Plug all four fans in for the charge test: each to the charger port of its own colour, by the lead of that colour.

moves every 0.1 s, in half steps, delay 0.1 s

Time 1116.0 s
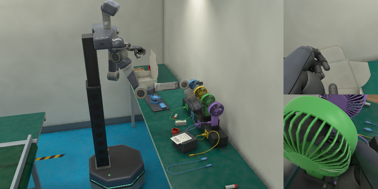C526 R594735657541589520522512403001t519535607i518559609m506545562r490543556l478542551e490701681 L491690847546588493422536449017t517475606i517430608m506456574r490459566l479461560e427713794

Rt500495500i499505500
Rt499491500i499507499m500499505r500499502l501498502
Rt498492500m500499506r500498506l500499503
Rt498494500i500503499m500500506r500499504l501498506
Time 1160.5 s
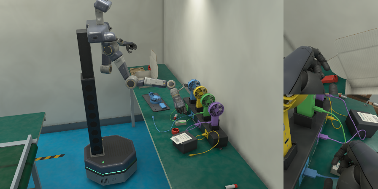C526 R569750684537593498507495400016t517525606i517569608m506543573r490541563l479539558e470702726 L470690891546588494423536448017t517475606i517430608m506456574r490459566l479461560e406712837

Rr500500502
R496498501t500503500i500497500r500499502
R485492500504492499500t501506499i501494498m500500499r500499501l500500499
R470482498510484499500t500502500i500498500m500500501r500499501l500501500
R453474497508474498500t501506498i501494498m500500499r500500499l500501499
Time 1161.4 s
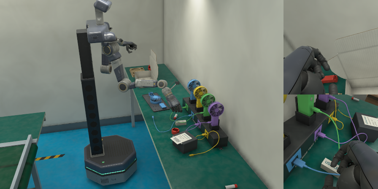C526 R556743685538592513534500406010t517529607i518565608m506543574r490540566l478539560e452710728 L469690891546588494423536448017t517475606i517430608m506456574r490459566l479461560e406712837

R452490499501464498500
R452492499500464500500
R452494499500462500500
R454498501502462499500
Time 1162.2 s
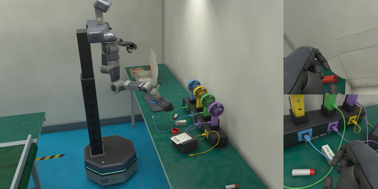C526 R537742686527591532576500435011t517528607i518566608m506543574r490540566l478539560e442712731 L470690891546588494423536448017t517475606i517430608m506456574r490459566l479461560e406712837

R458508499500464500500
R459510501500464500500
R459512501500462500500
R461514501502462499500
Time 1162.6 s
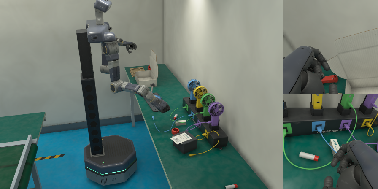C526 R528744686518591538591500459011t517528607i518566608m506543574r490540566l478539560e441712729 L470690891546588494423536448017t517475606i517430608m506456574r490459566l479461560e406712837

R461518501502464499500e501496475
R461520501500464500500
R459520503500464500500
R465518502502468499500
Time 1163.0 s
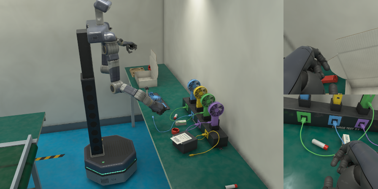C526 R519748686506590542599500486011t517528607i518566608m506543574r490540566l478539560e442711725 L470690891546588494423536448017t517475606i517430608m506456574r490459566l479461560e406712837

R471516502502474499500
R477512500502480499500
R484508501500486500500
R490504501500492500500
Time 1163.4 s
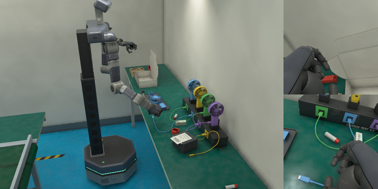C526 R513751687498590544600499506011t517528607i518566608m506543574r490540566l478539560e443710721 L470690891546588494423536448017t517475606i517430608m506456574r490459566l479461560e406712837

hold
hold
hold
R497506511t500502499i500498499
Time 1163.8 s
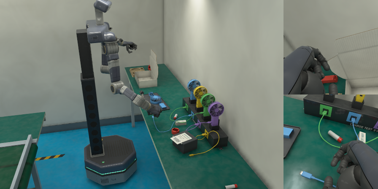C526 R512752687496590544600499510011t517528607i518566608m506543574r490540566l478539560e443710720 L470690891546588494423536448017t517475606i517430608m506456574r490459566l479461560e406712837

R495516520499500502500t500505498i500495498m500500498r500500498l501500498
R492526531t500502499i500498499m500500499r500500499l501500499
R492534538500502500500t500500501i500501501m499500500r499500500
R492538538500502500500t500498501m500500501l500500501
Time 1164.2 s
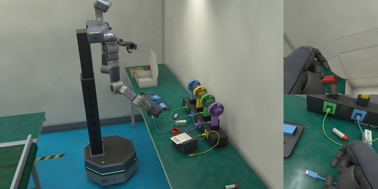C526 R511758693496590544600500509007t517531606i518563607m506543573r490540565l479539559e441711725 L470690891546588494423536448017t517475606i517430608m506456574r490459566l479461560e406712837

R490538532m500500501r500500501
R492536523
R496530514
R497522505
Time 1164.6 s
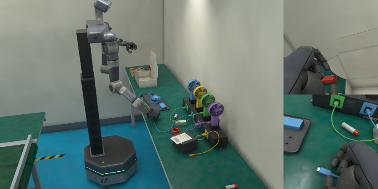C526 R510765698496590543600501509009t517529607i518565608m506543574r490540566l479539560e439712729 L470690891546588494423536448017t517475606i517430608m506456574r490459566l479461560e406712837

R498516501
R498512501
R498516501
hold
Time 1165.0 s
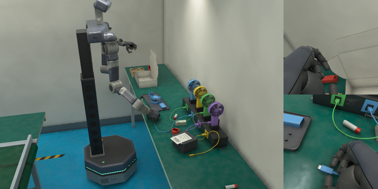C526 R510767698496590543600500509009t518530606i518565607m506543574r490540566l479539560e439712729 L469690892546588493423536448017t517475606i517430608m506456574r490459566l479461560e406712837

Rt499504501i500497501
Ri500496501
hold
Rt499503501i500496501
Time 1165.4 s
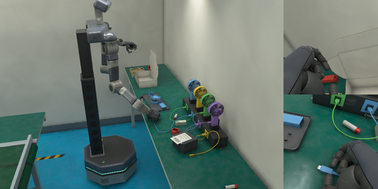C526 R510767698496590543600500509006t519532606i519562607m506543574r490540566l479539560e439712729 L469690892546588493423536448017t517475606i517430608m506456574r490459566l479461560e406712837

Ri500496501
Ri500496501
Rt498498500i500496500
Ri500496500
